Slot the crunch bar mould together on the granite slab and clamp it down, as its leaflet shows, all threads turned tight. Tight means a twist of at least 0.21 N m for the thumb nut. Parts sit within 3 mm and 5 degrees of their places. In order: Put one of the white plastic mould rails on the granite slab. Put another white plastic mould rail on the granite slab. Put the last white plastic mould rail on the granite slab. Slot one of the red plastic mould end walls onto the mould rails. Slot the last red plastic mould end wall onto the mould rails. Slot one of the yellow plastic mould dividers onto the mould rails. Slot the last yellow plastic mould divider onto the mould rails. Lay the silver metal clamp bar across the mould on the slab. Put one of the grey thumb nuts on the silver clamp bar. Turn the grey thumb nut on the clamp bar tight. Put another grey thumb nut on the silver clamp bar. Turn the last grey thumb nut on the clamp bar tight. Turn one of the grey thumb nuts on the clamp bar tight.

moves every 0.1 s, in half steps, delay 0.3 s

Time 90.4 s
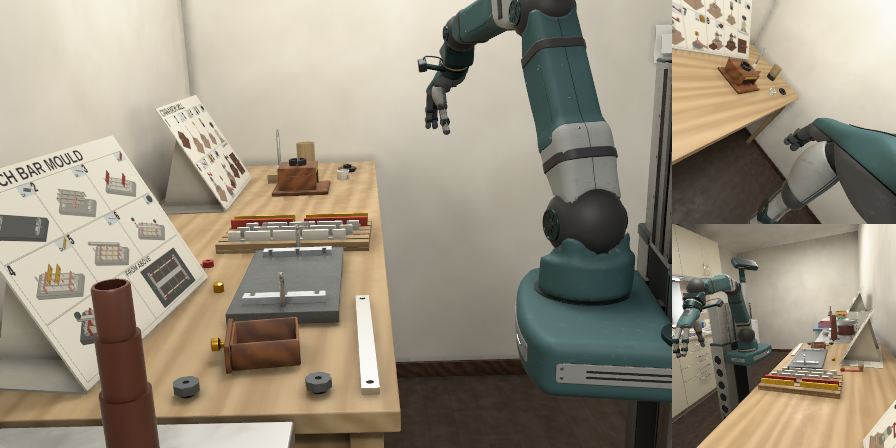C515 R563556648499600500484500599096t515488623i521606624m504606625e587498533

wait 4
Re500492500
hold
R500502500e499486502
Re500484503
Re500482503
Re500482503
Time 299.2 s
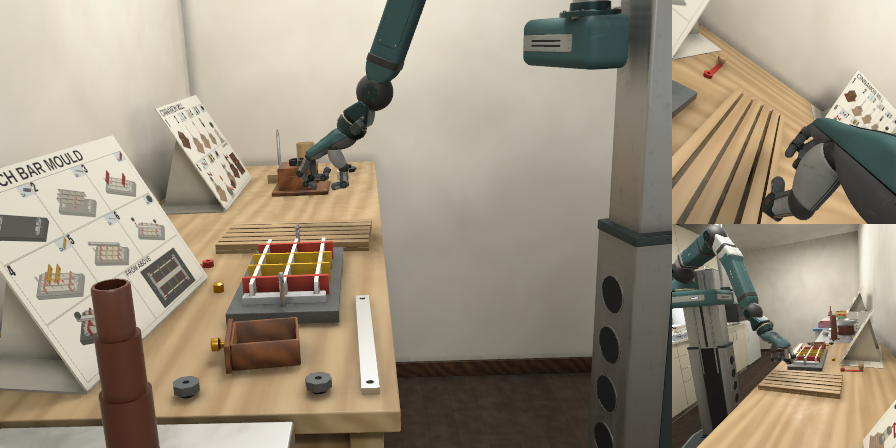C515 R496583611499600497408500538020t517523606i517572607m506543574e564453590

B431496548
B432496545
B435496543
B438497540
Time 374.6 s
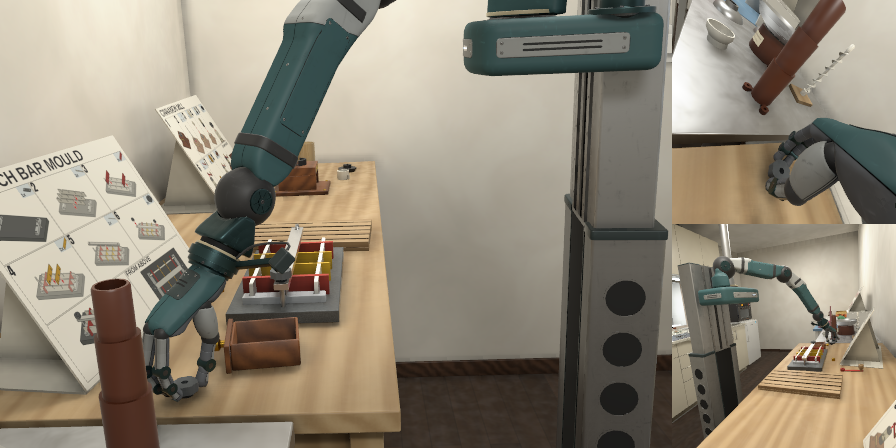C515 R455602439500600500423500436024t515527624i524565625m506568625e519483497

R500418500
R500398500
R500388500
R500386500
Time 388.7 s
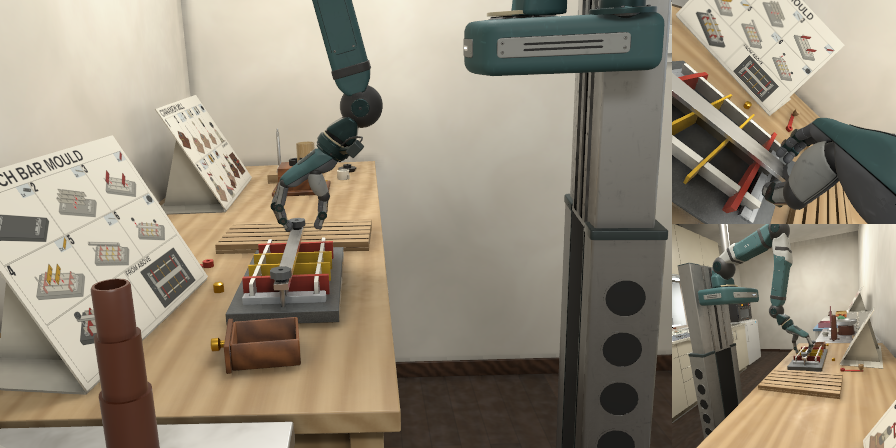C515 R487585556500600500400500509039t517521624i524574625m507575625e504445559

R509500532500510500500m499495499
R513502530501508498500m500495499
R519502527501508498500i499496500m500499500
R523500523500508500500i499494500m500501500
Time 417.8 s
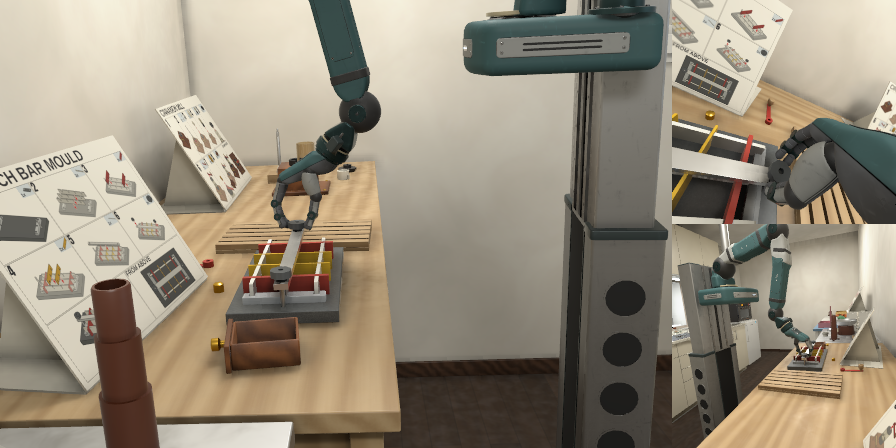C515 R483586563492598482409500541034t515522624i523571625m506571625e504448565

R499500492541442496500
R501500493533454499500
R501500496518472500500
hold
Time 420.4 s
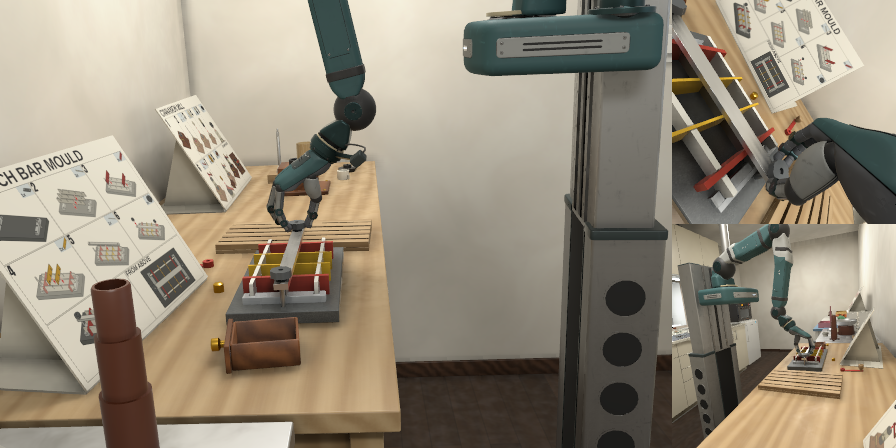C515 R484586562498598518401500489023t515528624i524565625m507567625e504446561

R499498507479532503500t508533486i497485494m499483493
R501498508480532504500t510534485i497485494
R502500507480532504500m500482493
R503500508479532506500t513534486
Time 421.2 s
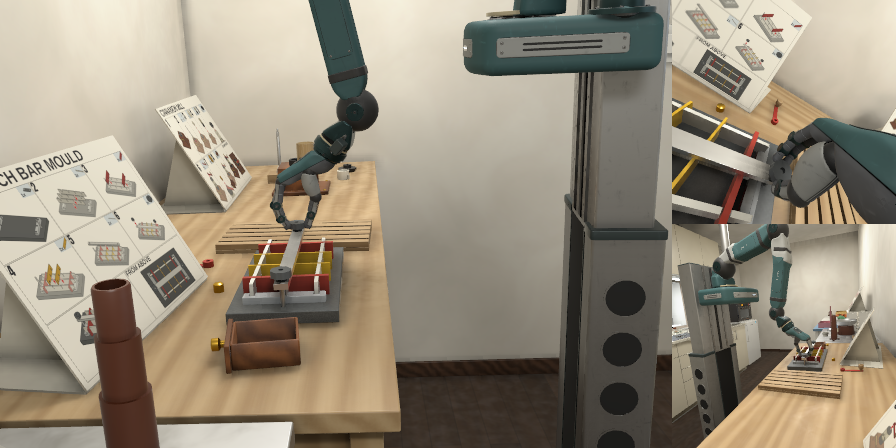C515 R483586562494599486406500535021t508529623i525562625m508568625e504447564

Rt513533486
hold
hold
R502500501500500500500
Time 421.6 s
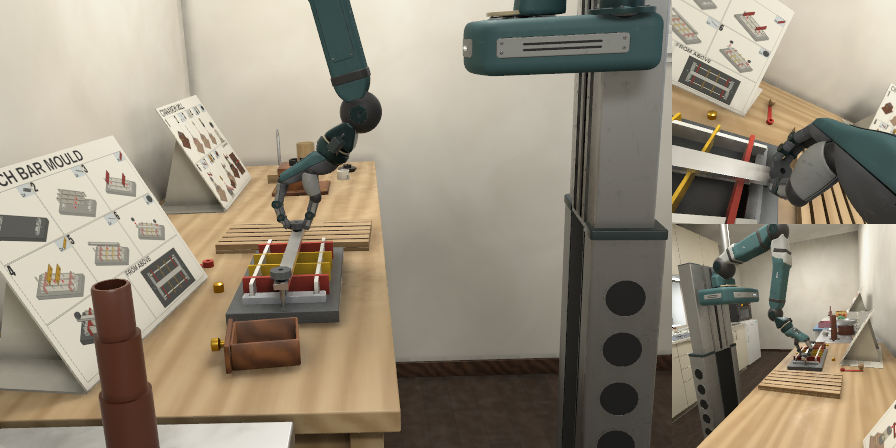C515 R483586562491598482409499542021t512529623i525562624m508568625e504448565

hold
hold
hold
R500500500500500500500
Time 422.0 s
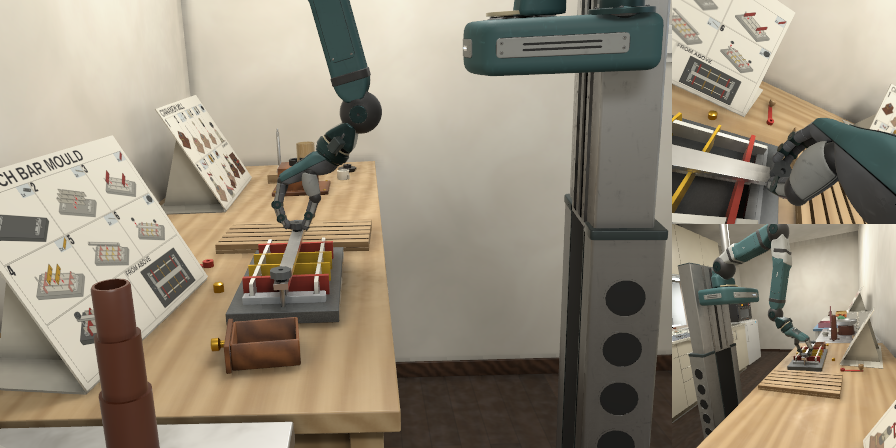C515 R483586562491598482409499541021t515529624i525561624m508568625e504448565

hold
hold
hold
Rt507524492i498491497m498485495
Rt502507498i499497499m499495499
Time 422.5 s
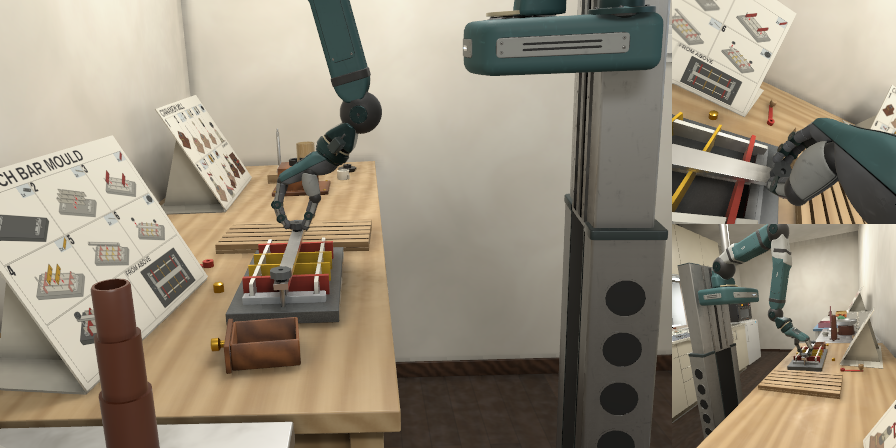C515 R483586562491598482409499541021t515529624i524561624m507568625e504448564

Rt500499500i500501500m500501500
Rt501497500i500503500m501503500
Rt501496500i500505500m501504500
hold
hold
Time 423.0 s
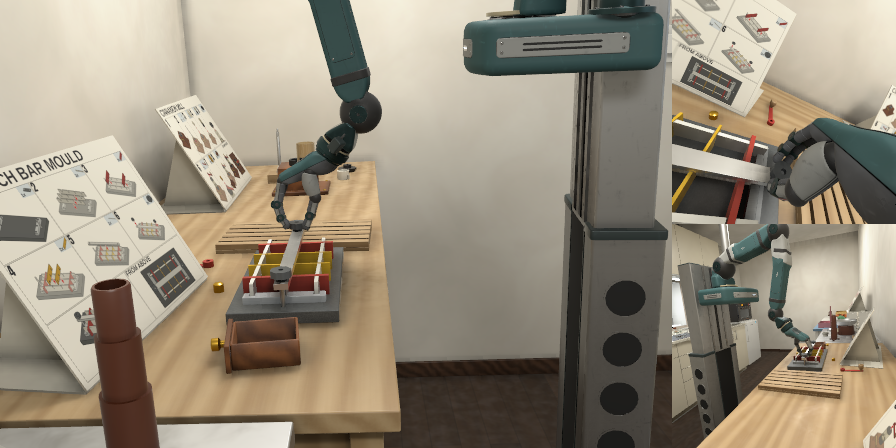C515 R483586561491598482409499541024t513527624i525563625m507570625e504448564

Rt500498500i500502500m500498500
Ri500503500m499498500
hold
Rt501500501i499502501
hold
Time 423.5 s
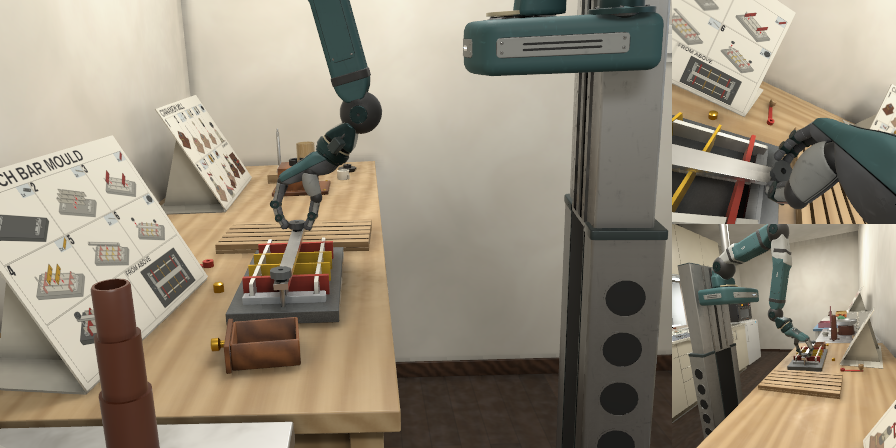C515 R483586562491598482409499541031t514523624i525568625m508572625e504448565

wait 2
R502500501501498498500
R502498507508490494500
R502498510519474490500
R500498503533454489500
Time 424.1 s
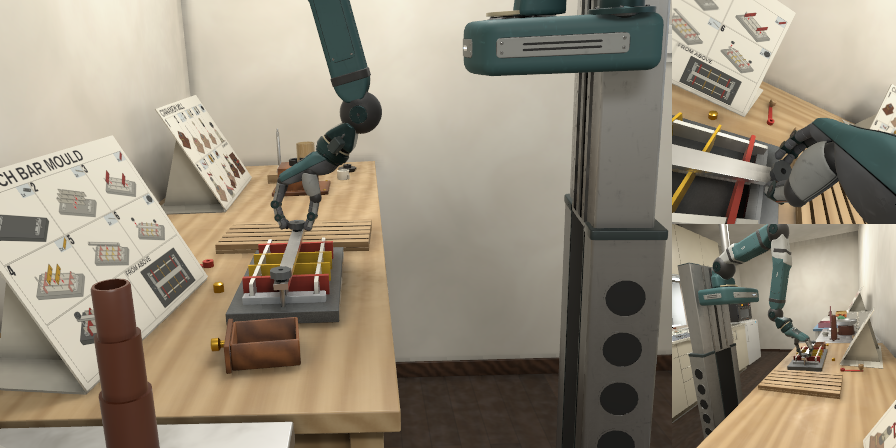C515 R483586562491598482409499541033t515523625i524570626m507571625e504448565

R498500496542440492500
R501500493541442496500
R501500493533452499500
R501500496518472500500
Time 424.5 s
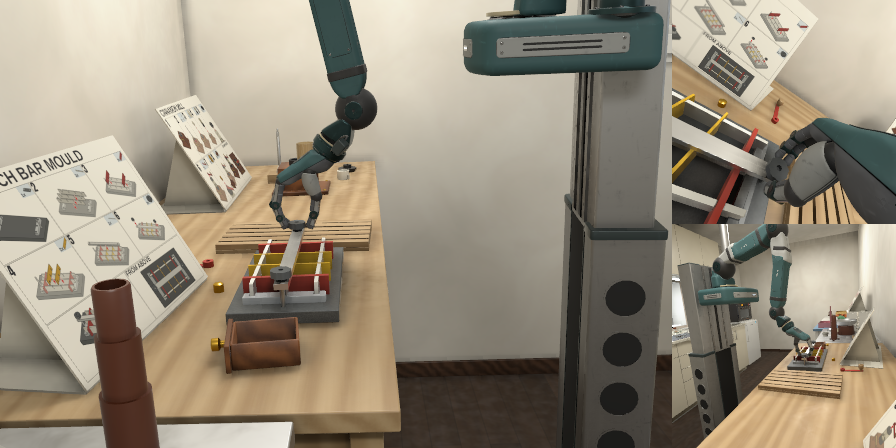C515 R484586563498600492404500528032t515523625i524570626m507571625e504446564

hold
hold
R498500496500498500500t500506500m500495500
R497502492
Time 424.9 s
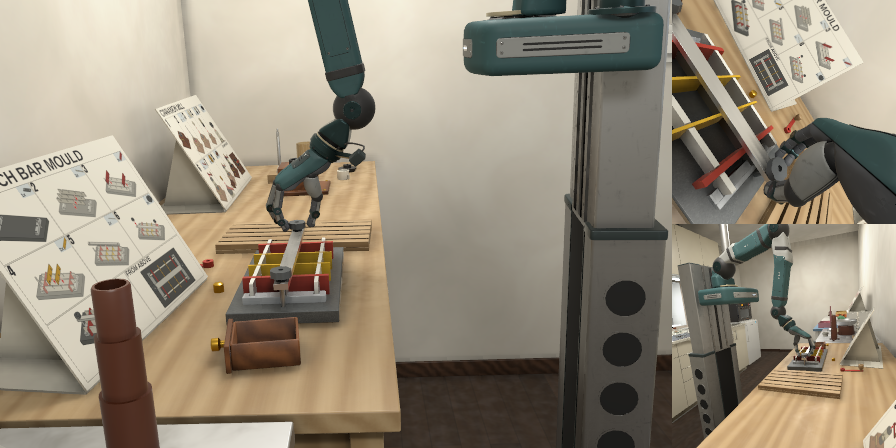C515 R484586563498598520401501487033t515523625i524571626m507571625e504446561

Rt500506500m500495500
R500500497t501507498i500496499m500498499
Rt503522493i499489497m499492496
Rt505534486i498483495m499485493
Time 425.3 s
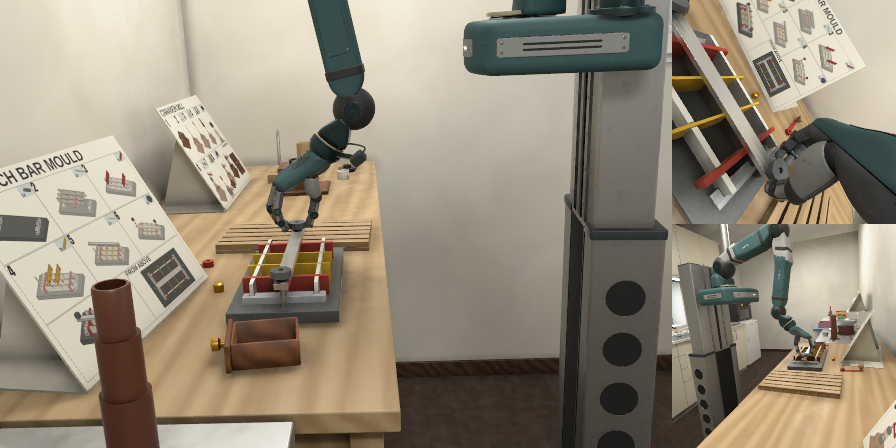C515 R483586562498598520401501486029t515526625i524570626m507568625e504446561

R498500499500500503500t505536484i498485495m499482492
R497498500499502502500i498485495
R496498502490512499500
R495498503483524498500
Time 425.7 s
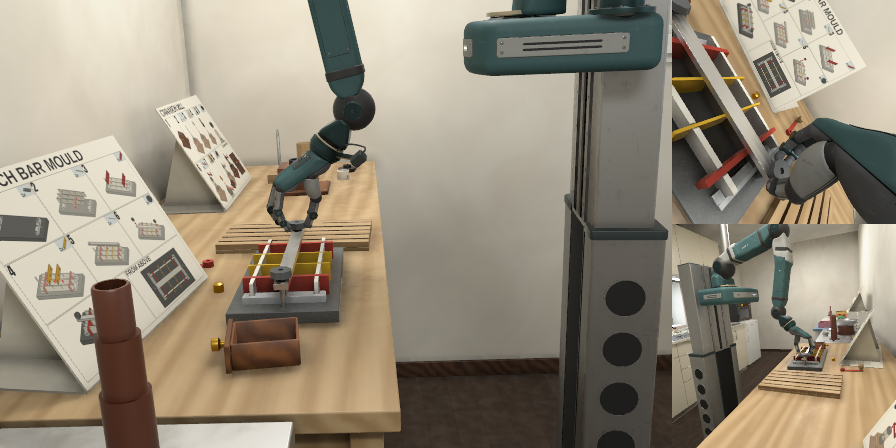C515 R484586562498598520401501486023t515528624i523566624m506568625e504446560

R496498505479530500500
R496498505477532501500
R498498506479532503500
R498498506479532503500t510535485m500482493
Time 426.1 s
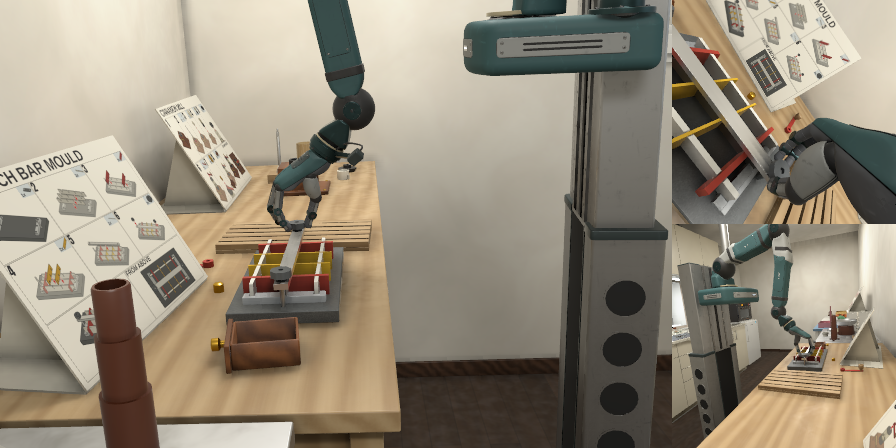C515 R484586562500599513400500495023t513529624i524565624m506568625e504446561

R499498507478532504500
R501500508479532506500t514535485m499481493
R501500508478532507500
R501500508479532508500t517535485m498480492
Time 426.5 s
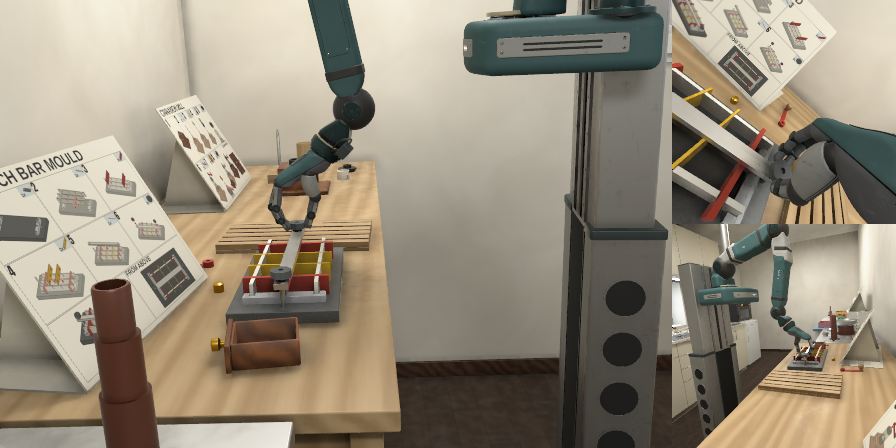C515 R483586562500600497402500518022t508529623i524564624m506568625e504446563

R502500507488520505500
Rt519535485
hold
Rt520535484i497487495
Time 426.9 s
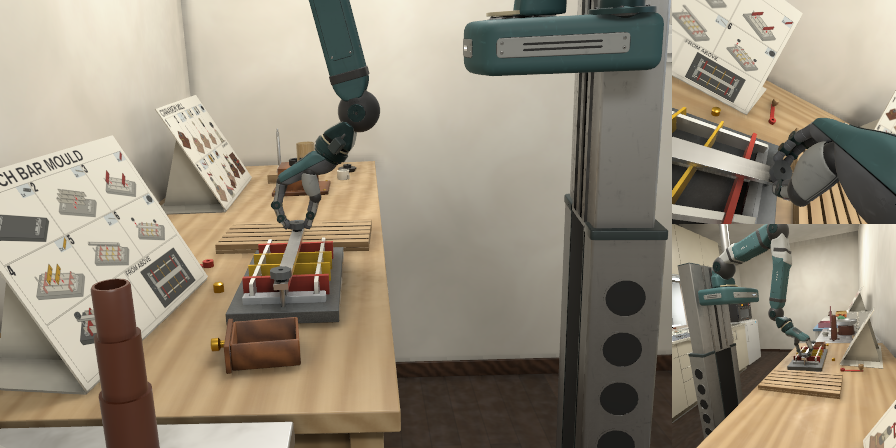C515 R483586562492598483408500540021t506530623i524563624m506568625e504448565

hold
hold
Rt520536484i497486495
hold
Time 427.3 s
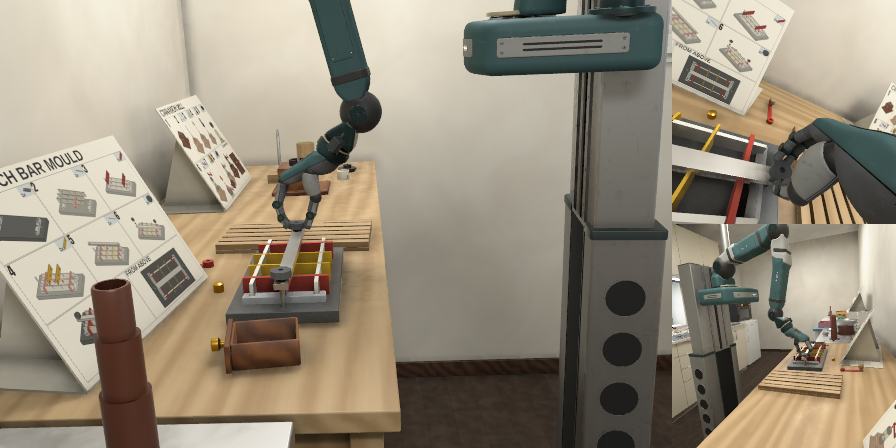C515 R483586562491598482409500542021t507530623i524564624m506568625e504448565

R499500507
Rt520536483i497485494
hold
hold
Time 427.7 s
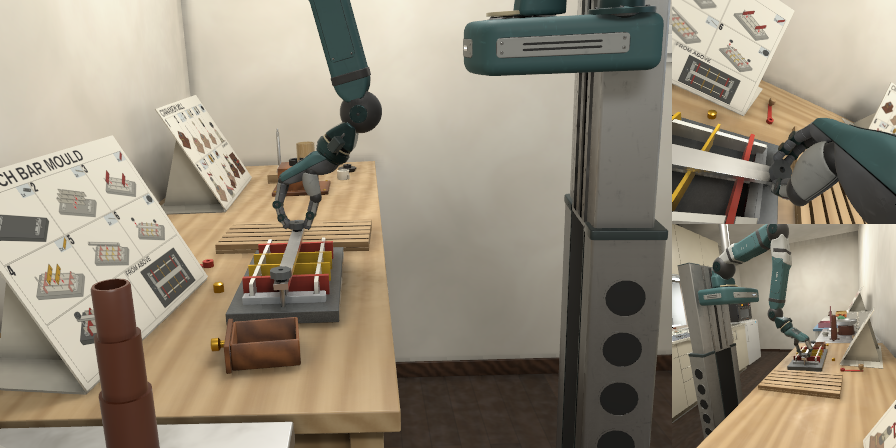C515 R484586562491598482409500542022t509530623i524564625m506568625e504448565

Rt511519494i498492497m499490496
Rt499500500i499500500m500500501
Rt499498500i500502500m500502500
Rt500497500i500504500m500504500
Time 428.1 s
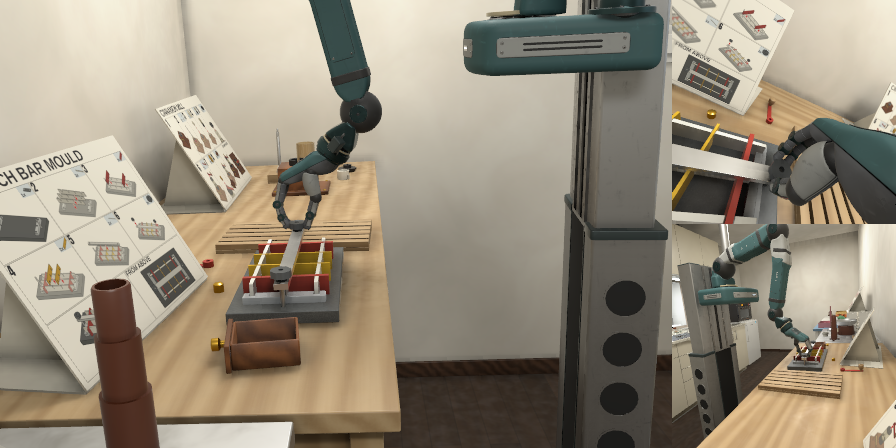C515 R484586562491598482409500542022t511529624i525564625m506568625e504448565

Rt501497500i500505500m500505500
Rm500502500
Ri500501500m500498500
Rt502497500i500499500
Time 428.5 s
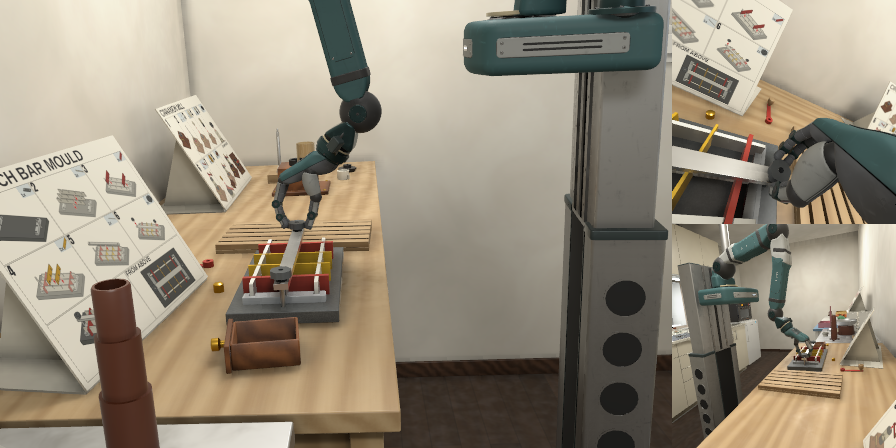C515 R483586563491598481410500543029t509525624i525568625m506571625e504448565

Rt503498500i499500500m500498500
Rt504499500
Rm501501500
Rt502500500
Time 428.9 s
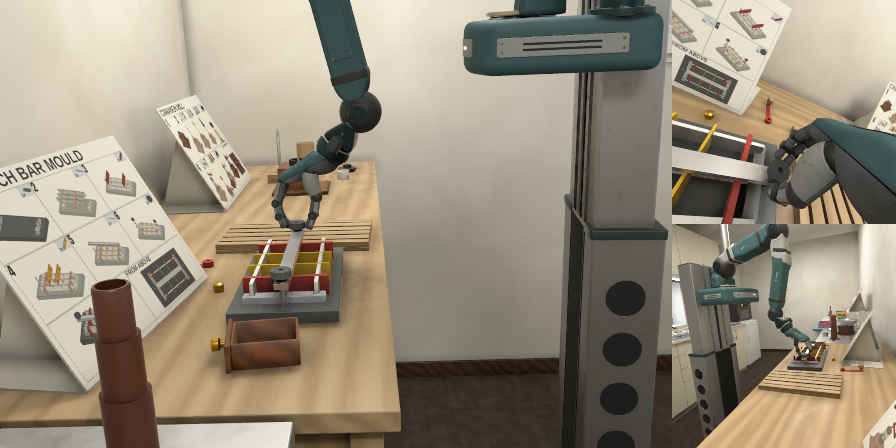C515 R483586563491598481410500543032t510524624i525570625m506571625e504448566

hold
Rt501500500
hold
R501500498
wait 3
R498494499t501497500i500504500m500503500
R498486499
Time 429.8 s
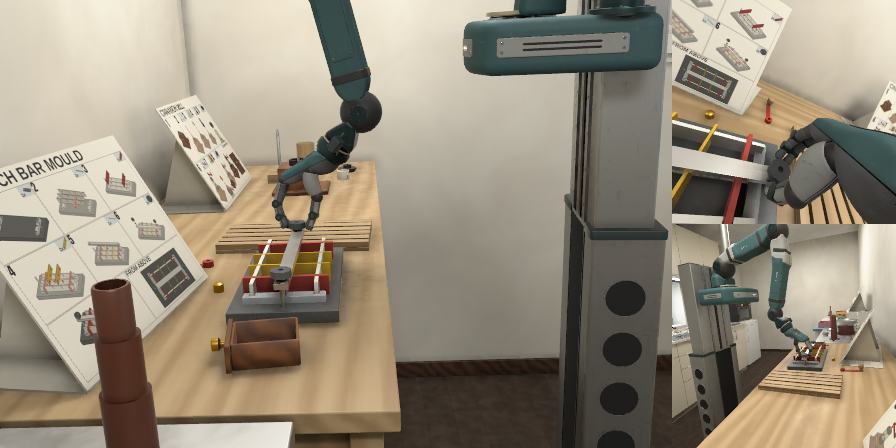C515 R484586563491598481410500543033t515522624i524570625m507571625e504448565

R500470497
R499458489500496500500
R492460464503486500500
R489472434505474497500
R484484406508462497500
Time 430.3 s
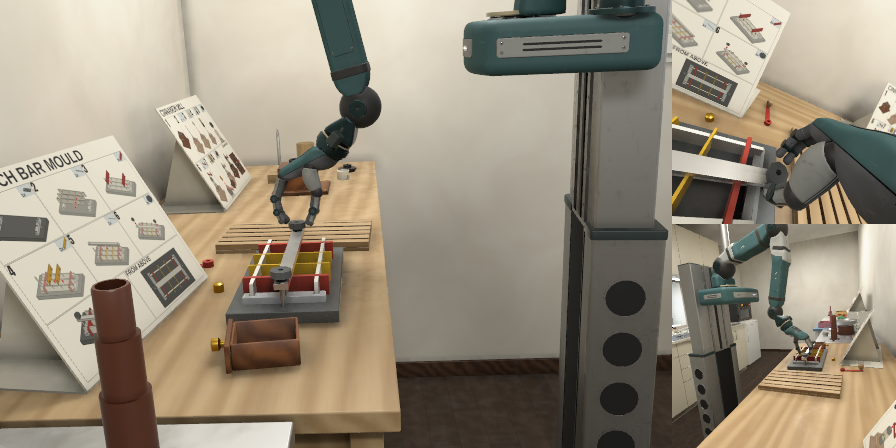C515 R483583562491598481410500543039t515520624i524574625m507574625e505445565

R483494386510456498500
R486498379510454498500
R490500374508454499500
R494500370510454501500
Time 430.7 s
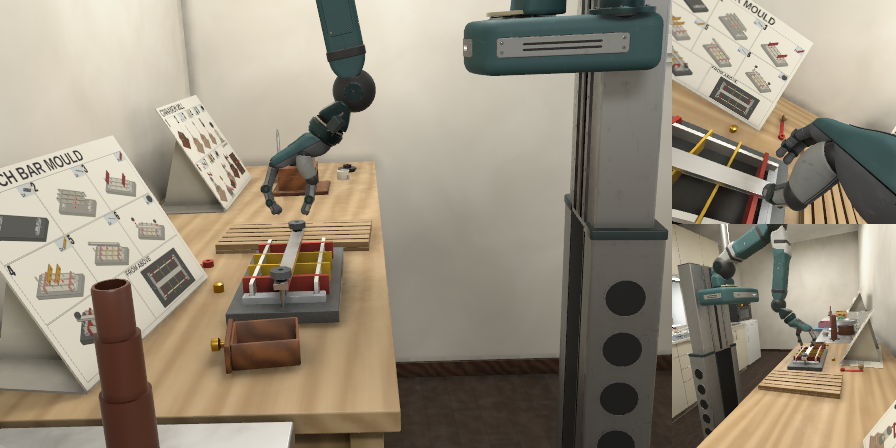C515 R481576549496599484403500525039t515520624i524574625m507574625e507437554

R497500370510454501500
R501498368509454502500
R507502373509458502500
R509512396507466501500
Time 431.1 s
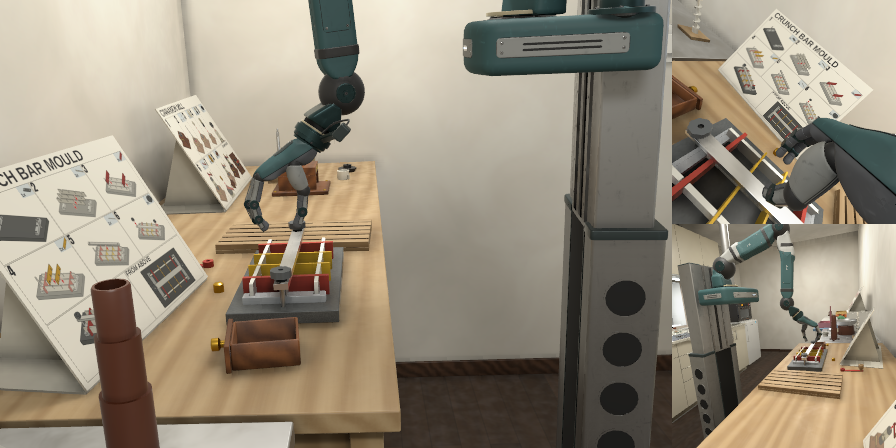C515 R479576527500600490400500495039t515520624i524574625m507574625e509436535

R506520423504476501500
R506522454502486501500
R505520483
R502512494
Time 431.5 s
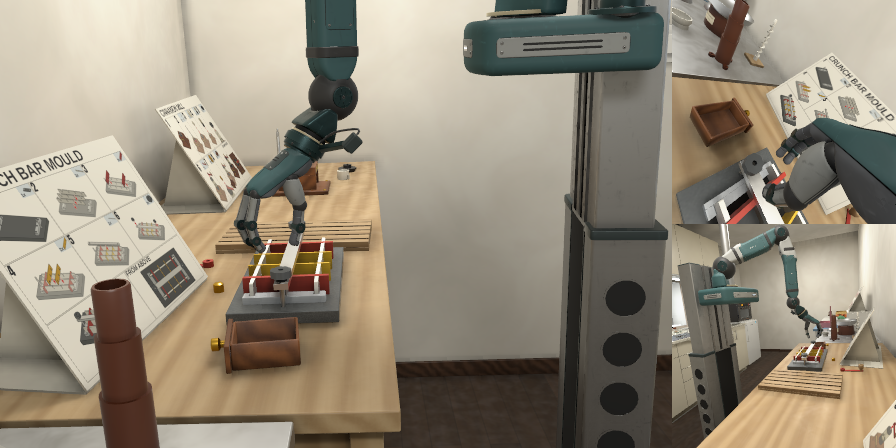C515 R479577499501600499408501460039t515520624i524574625m507574625e514437519

R501504498
hold
hold
hold
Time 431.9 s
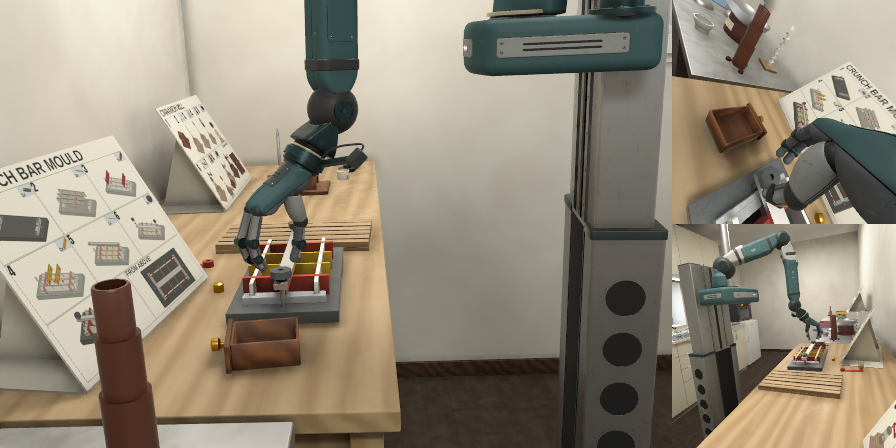C515 R480581493501600500411501455039t515520624i524574625m507574625e514441515

R502504501
R502508501
R503516503
R505520504
R503516503500498503500
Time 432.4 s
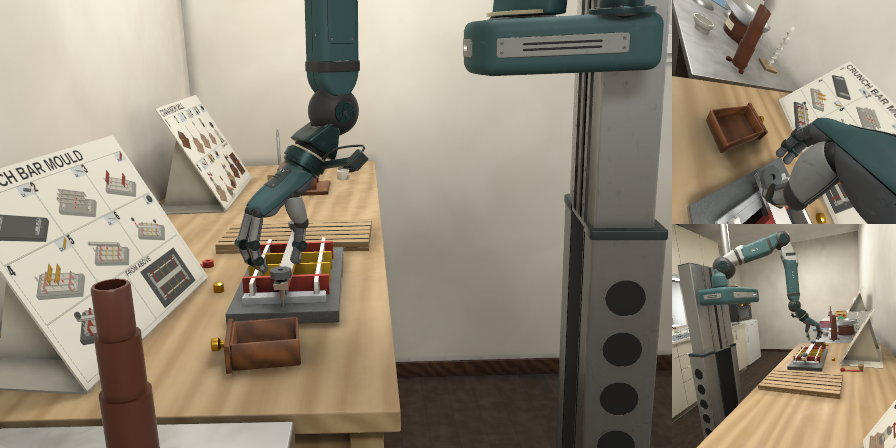C515 R480582493501600500411501455039t515520624i524574625m507574625e514442515

R503510500
R503506500500500500500
hold
hold
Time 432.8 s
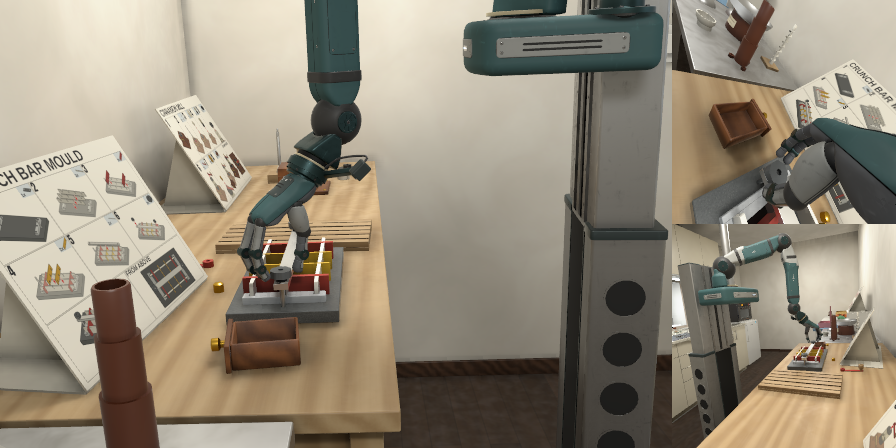C515 R480586493500600500411500454039t515520624i524574625m507574625e513445514

R500500500505492504500t500502500i500498500m500498500
R501500498510484506500t500505500i500499501
R504500498515472510500t500502500i500498500
R503500497519466514500t500506499i500498500m499497499
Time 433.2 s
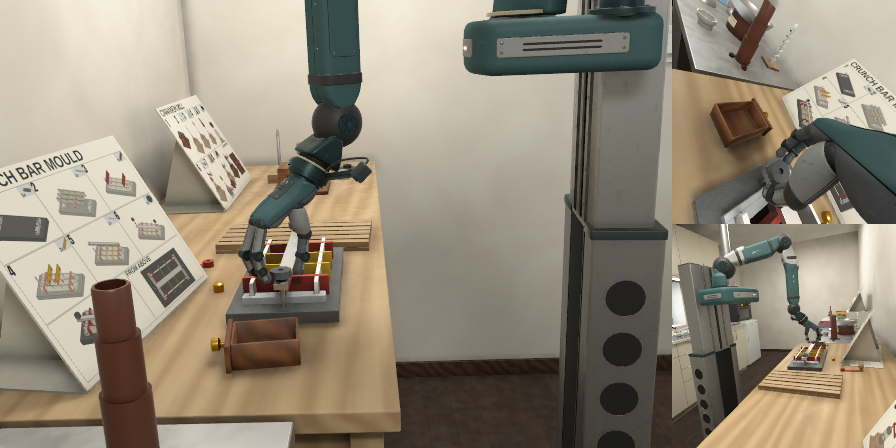C515 R481586493500600501412500453039t515520624i524574625m507574625e512446514

R503502497518470513500t500499500i500499500m500499500
R503502497513478509500
Rt499497501m500501501
R500500500502498501500
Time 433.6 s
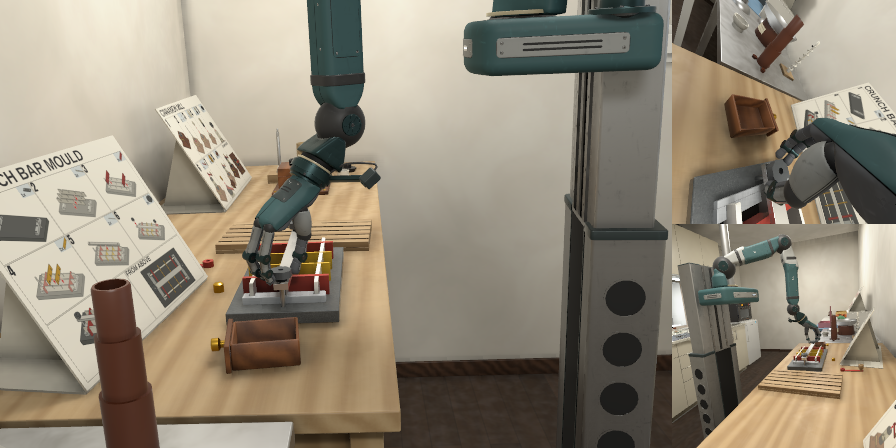C515 R481586493490599512423500436032t516524624i524572625m506571625e513446513

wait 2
Rt500506500i500495500m500495500
R501498498
Rt500506500i500495500m500494500
Rt501500500i500495500m500494500
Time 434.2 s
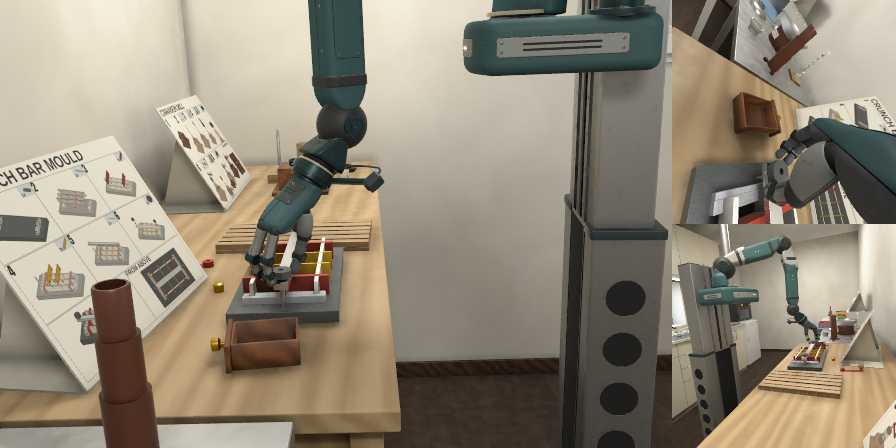C515 R481586493486598515428500430036t515521625i524572625m506572625e513446512

Ri500495500m500499499
Rt500500499i500495500m500500499
Rt501510498i500498499m500495498
R502500501498502499500t502523494i499492497m500488496
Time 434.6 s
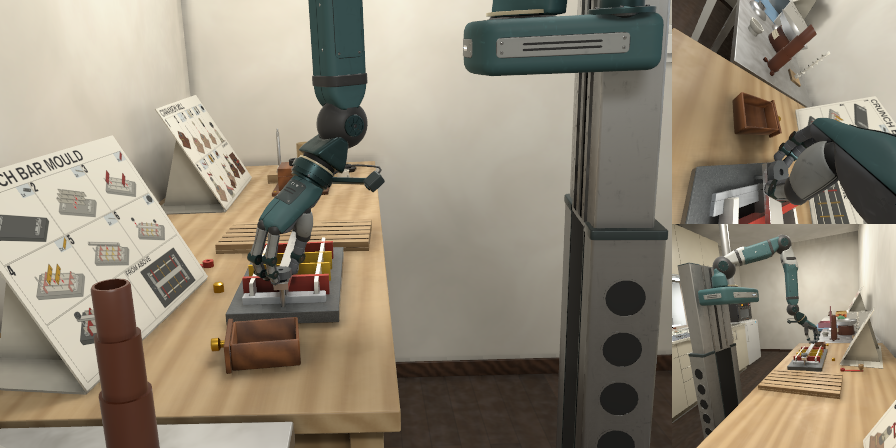C515 R481586493486598515428500430027t515524625i524565625m506567626e513446512

R500500503492512493500t502525493i498491497m499487496
R497498503486524488500t502526492i498489497m499486495
R496498505482530487500t503527491i498488496m499485494
R496500505482532487500t505530489i498486495m500483493
R498500506481532489500t507534486i497485494m499482492
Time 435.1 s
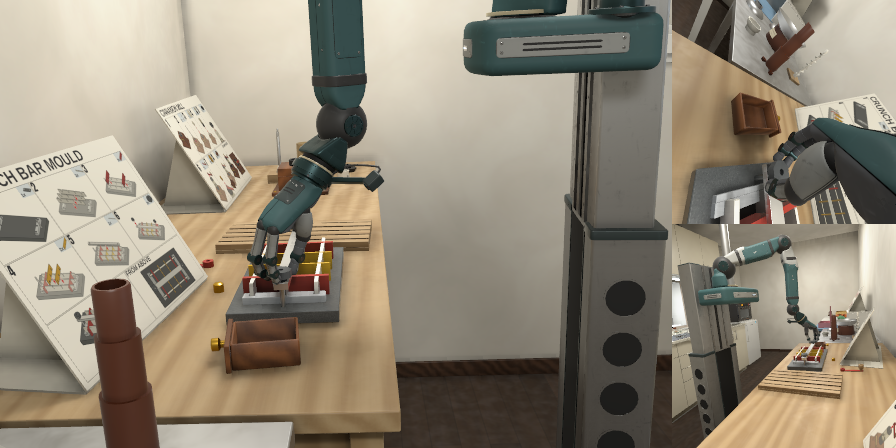C515 R481586493488598513426500433024t514526624i524564625m507566625e513446512

R498498506482530490500t509537484i497485494m499480491
R496500507481530491500t511536484
R498500509480532493500t512536485
R498500509478532492500t513536485i497485494
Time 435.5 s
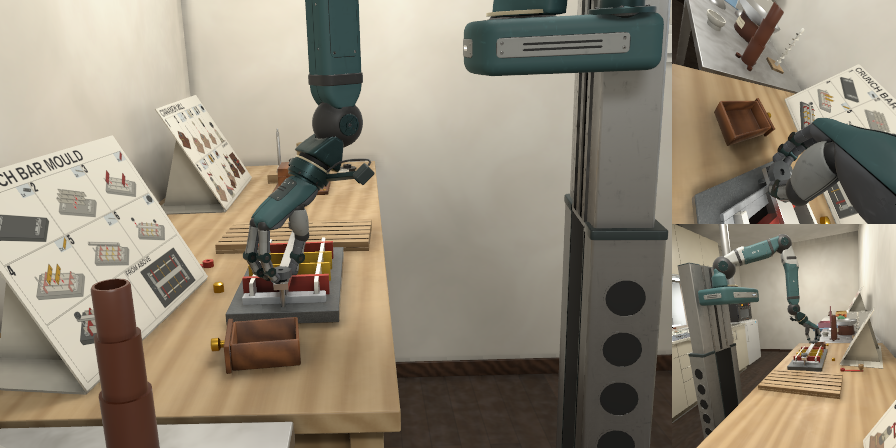C515 R481586493499600501412500452022t510527624i524562625m507566625e512446514

R498500509480530493500
R499500507487518497500t515536485
hold
hold
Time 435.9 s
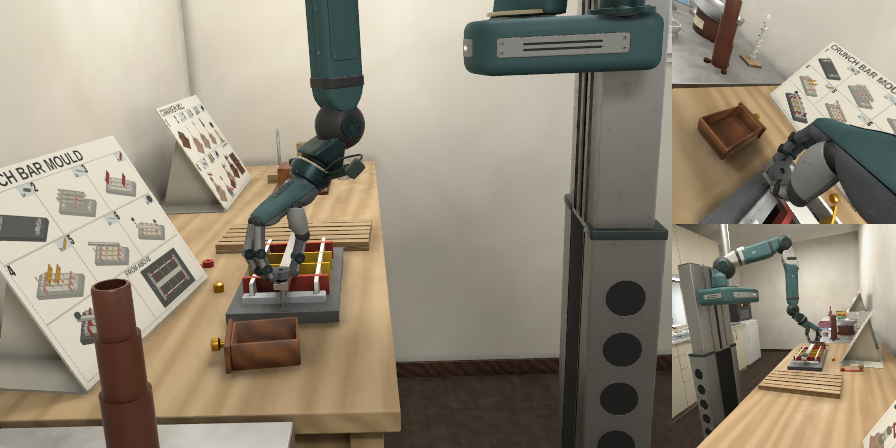C515 R481586493504599485403500474022t509528624i524562625m508567625e511447515

R499500504498502499500t512528491i497488496m498483494
Rt504510498i499496499m499494499
Rt500499500i500501500m500501500
Rt500497500i500503500m500503500
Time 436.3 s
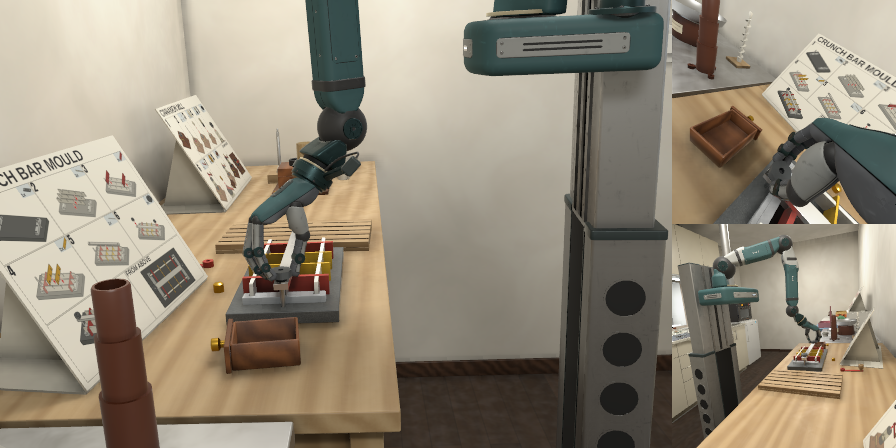C515 R481586493504598480402500481022t509528624i524562625m508567625e511448515

Rt500495500i500505500m500505500
Rt504495500i499506500m500505500
Rt505497500i499506499m499502499
Rt505500501i499503500m499499500
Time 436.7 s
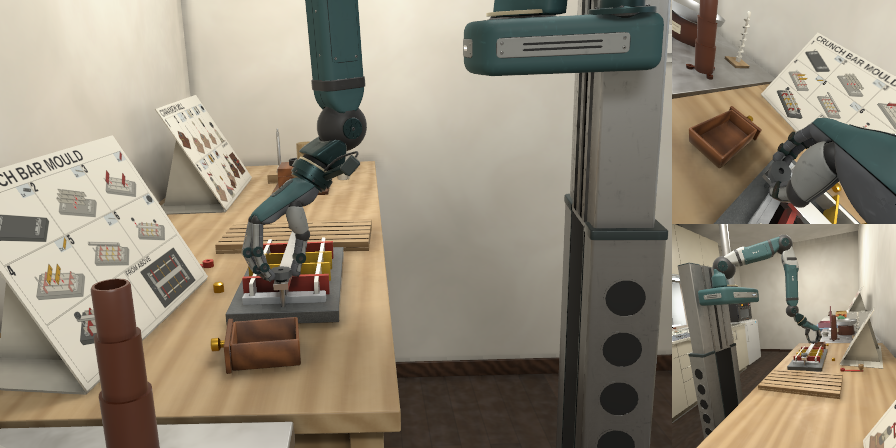C515 R481586493504598479402500482026t508525624i525565625m508569626e511447515

Rt503501500i500501500m499498500
hold
Rt501501500
hold
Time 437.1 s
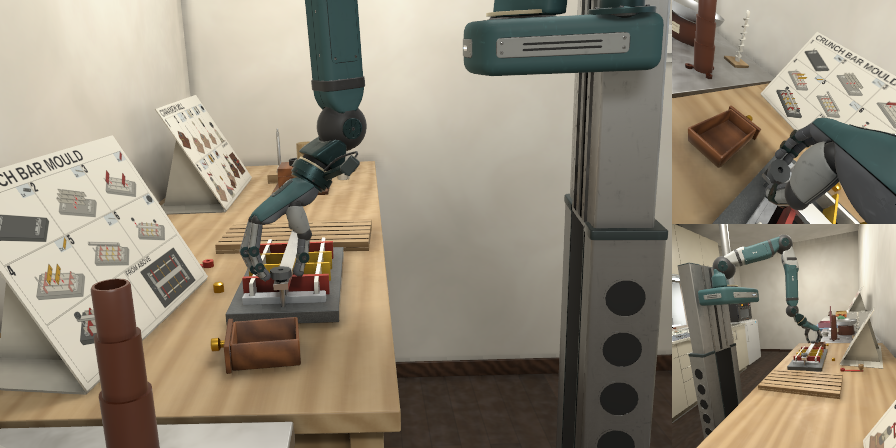C515 R481586494504598479402500482035t513521624i524571625m507572625e511448516

hold
R501500498513484503500
R501500496525464508500
R502500491533448513500
R505500491538438517500
R505500494535442520500
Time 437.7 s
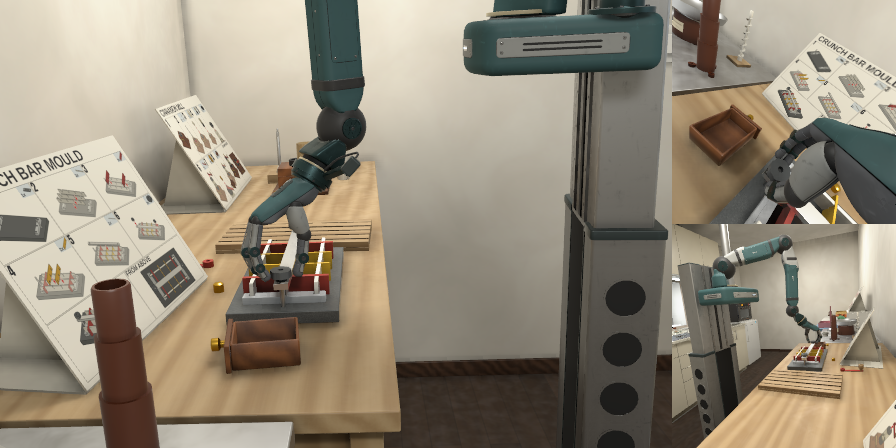C515 R481586494504598483403500477033t515523624i524571625m507571626e511447515

R504500495527452521500
R503500497514474512500
R501500498505492504500
hold
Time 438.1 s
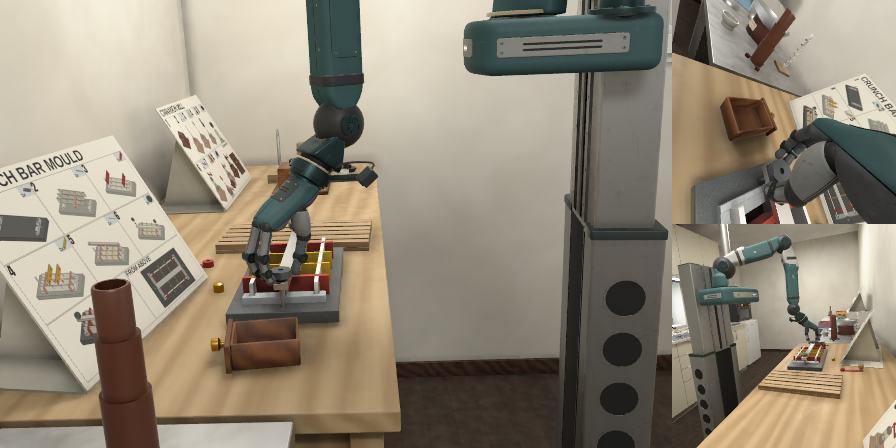C515 R481586493492599510421500439033t515523624i524571625m507571626e513446513

hold
hold
hold
hold
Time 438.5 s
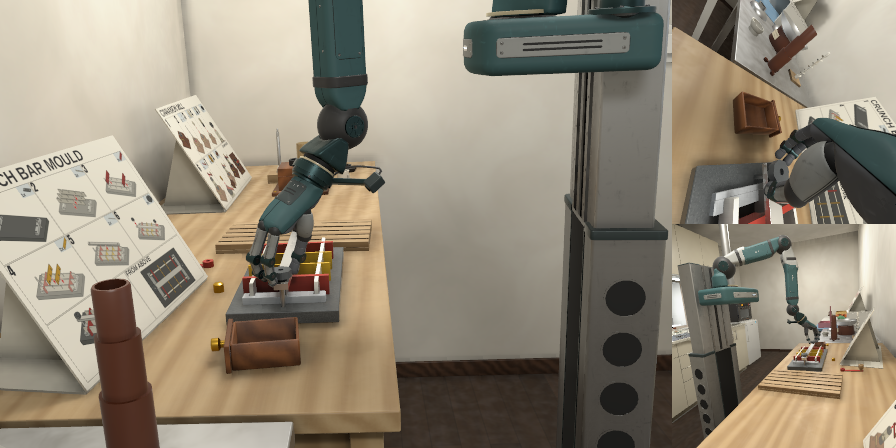C515 R481586493485598515429500430033t515523624i524571625m507571626e513446512

R500498500t501505500i500496500m500494500
hold
Rt500502500i500495500m500494500
Rt500499499i500495500m500499499
Rt500499500
Rt500501500i499500500m500498499
Rt501516497i499495499m499492498
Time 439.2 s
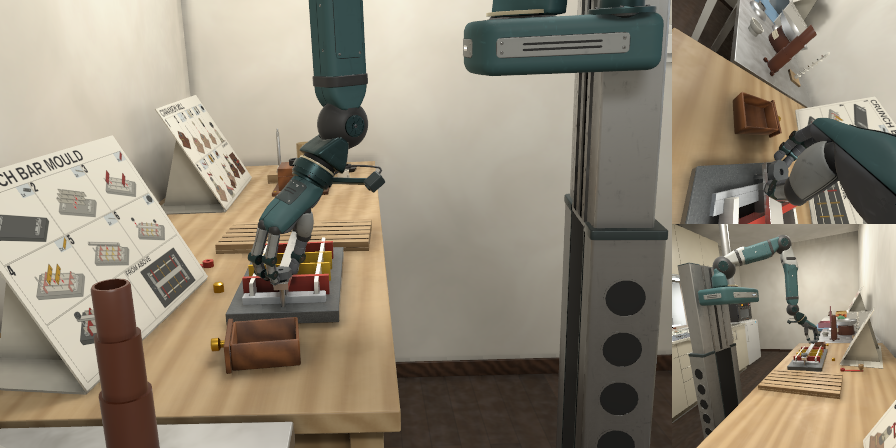C515 R481586493485598515428500430028t515524625i524566625m507567626e513446512

R502500501500502497500t503527492i498490497m499487496
R499500502494514492500t503528491i498487496m499486495
R496498502486526488500t502527491i498487496m500485494
R496498505482530487500t503528490i498486495m500484493
R496500505482532487500t505532488i498485495m499482493
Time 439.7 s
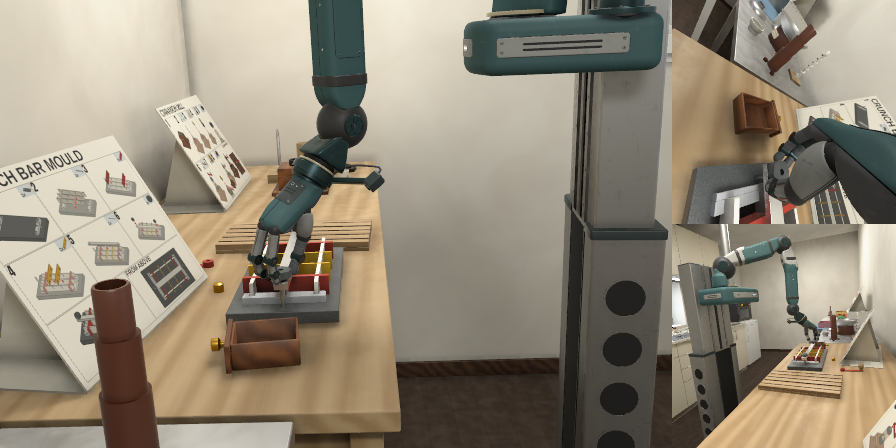C515 R481586493487598514427501432024t515527624i524565625m506566626e513446512

R498500506482532490500t507536485i498484494m498481492
R498498509482532490500t508537484m498480491
R498500509481532491500t510537484
R498500509480532493500t511536485
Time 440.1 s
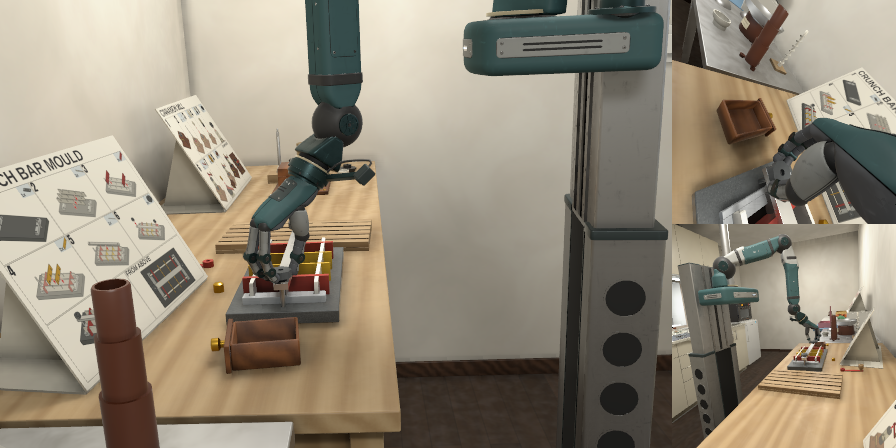C515 R481586493499600503413500450023t511526624i524562625m507566625e513446513

R498500509480532493500
R499500507480530493500t513535485m499478491
R499500507487518497500
R498500506496508499500t517535485i496485494m499478490
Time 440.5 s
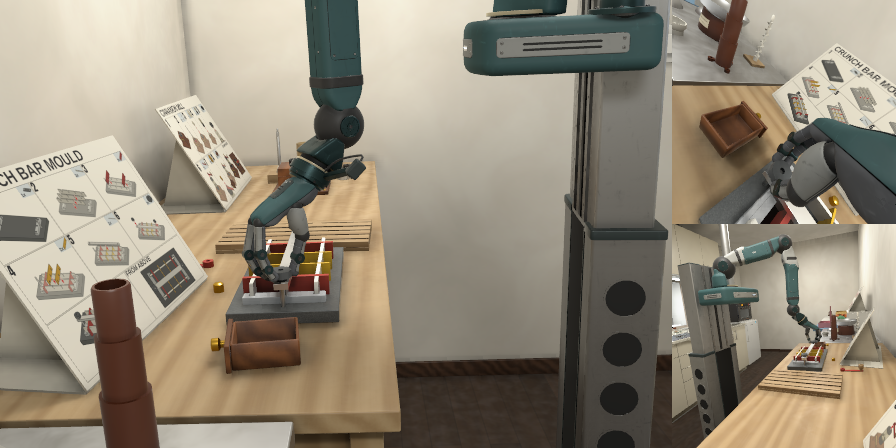C515 R481586493504599487404500471021t508528623i525562625m506567625e512447515

R499500504
hold
Rt517535485
hold
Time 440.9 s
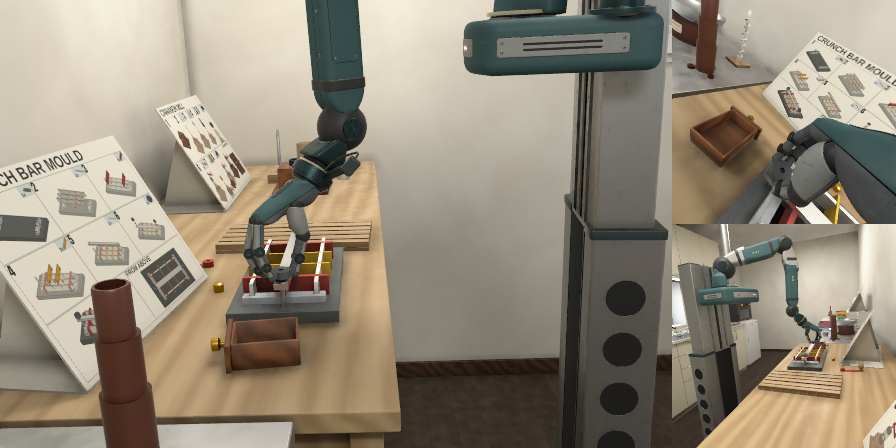C515 R481586493504598480402500482020t507529623i525562625m505567626e511448515

Rt514527490i497487495m501483493
Rt505510498i499496499m501494498
Rt499499500i500501500m500501500
Rt500497500i500503500m499503500
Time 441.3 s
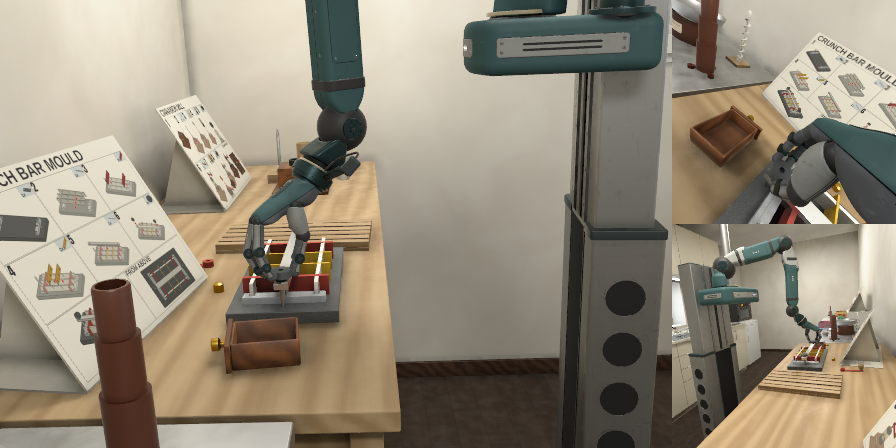C515 R481586493504598480402500482021t508528623i526562625m505567626e511448515

Rt500495500i500505500m499504500
Rt505494501i499507500m500505500
Rt506496501i499507500m502502500
Rt506499501i498504500m502499500
Ri499501500
